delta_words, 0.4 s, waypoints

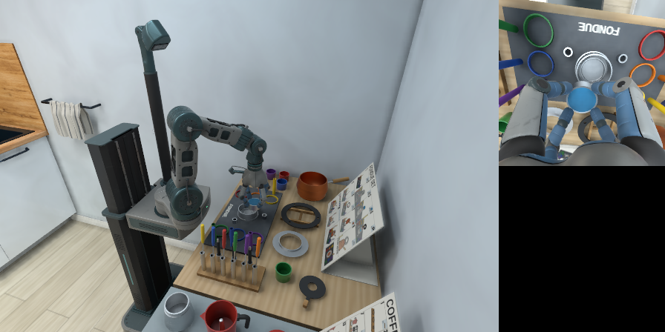R 22 698 934, 0 100 -1, 83 0 55, 53, tips 0 -36 157, 36 0 158, 0 36 157, -36 0 157. Base. Camera 1671, 0 49 87, 100 0 0

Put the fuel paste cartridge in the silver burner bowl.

R left 27 down 26 away 34 tipaway 0 close 15t500508498i486500496m500488496r514500495 B500500500
